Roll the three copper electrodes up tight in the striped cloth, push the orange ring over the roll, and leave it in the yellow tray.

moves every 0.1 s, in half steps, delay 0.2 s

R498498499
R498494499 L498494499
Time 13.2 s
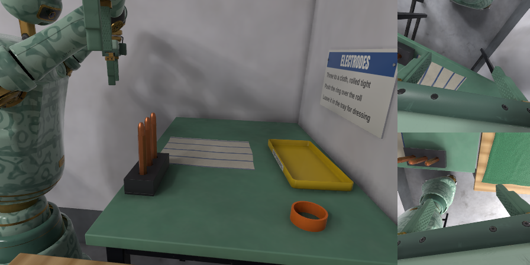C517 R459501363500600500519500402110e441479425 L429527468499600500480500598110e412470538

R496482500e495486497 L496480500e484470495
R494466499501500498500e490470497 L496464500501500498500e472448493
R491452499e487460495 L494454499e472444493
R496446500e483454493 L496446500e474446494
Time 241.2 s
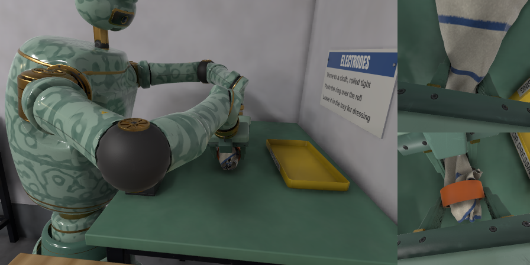C517 R523572423518580557598491481066e479533328 L524578438496598478598500482042e508520519

hold
hold
hold
hold
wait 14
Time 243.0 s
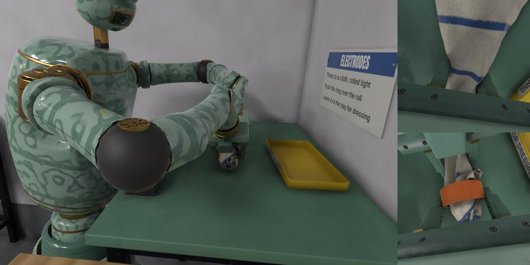C517 R523572423518580557598491481066e479533328 L524578438496597478598500482042e508520519

hold
L500504500498498499500
L499502502496498500500
L499500502495500501500
L499498502e498498508
R498496499 L499496502496500500500e498496508
L499496502496500500500
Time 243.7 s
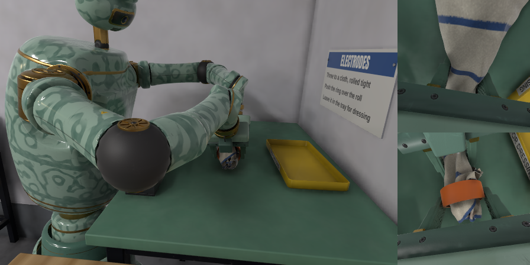C517 R523572423518580558598491481066e479533328 L524578438495597475598500482042e507520521

L500498500497500501490
L500498500497498501490
L500498500500498500490
L499502502500500500490
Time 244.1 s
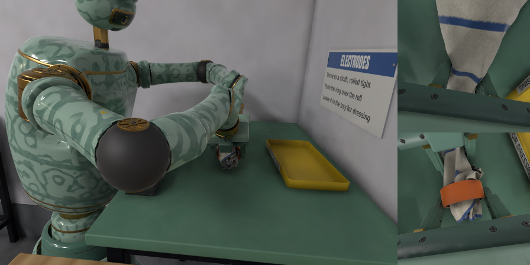C517 R523572423518580558598491481066e479533328 L524577438495596473598500482038e507520522

L500502500500500500490
L500502500500500500490
hold
hold
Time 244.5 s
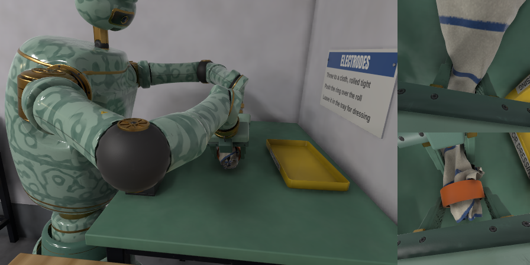C517 R523572423518580557598491481066e479533328 L524577438495596473598500482037e507520522

R497496501500500500500 L499498502497500501500
L499496502495500501500
R497496501499498502500 L499494502493498500490
R497496501497498501500 L499494502493498500490
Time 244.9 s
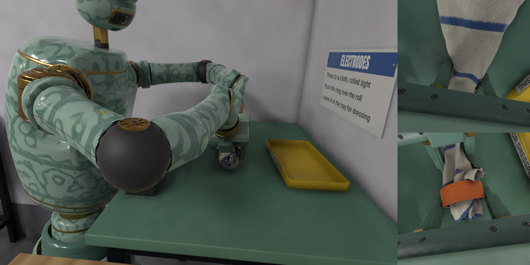C517 R523572423519580557598491481066e479533328 L524577438494596471598501482035e507520523

R500496504497492501500 L501496503496500500490
R499496509497484501500 L500498500498500499490
R500498512497482501500 L500500500500500500490
R500496512498484499500 L498500499500500500490
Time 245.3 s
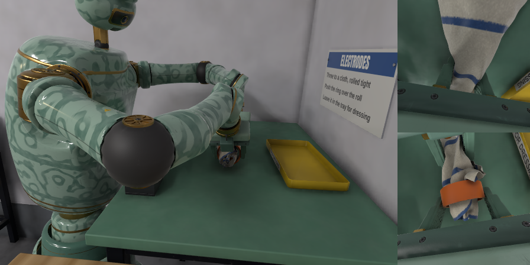C517 R523572424514582556599492488066e481532330 L524576438494595468598500482031e506521525

R500494507498490499500 L498500499500498500490
L498502499500498500490
hold
R497496501503500499500
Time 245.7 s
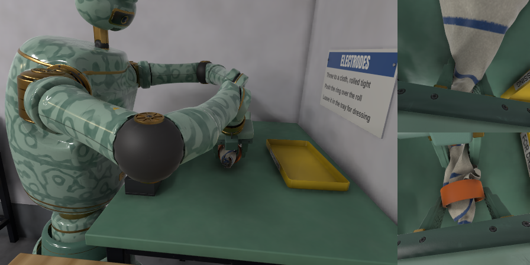C517 R524572426509583554600491496066e483532333 L525575438495595468598499482029e506521525

hold
hold
hold
hold
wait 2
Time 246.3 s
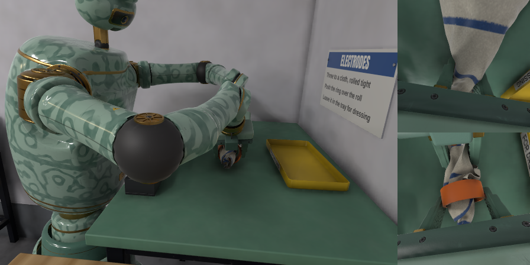C517 R524573426510583555600491496066e483532333 L524576438495595468598499482029e506521525

hold
hold
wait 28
R499494502503502499500
R497494501503504499500 L498502499502500501510
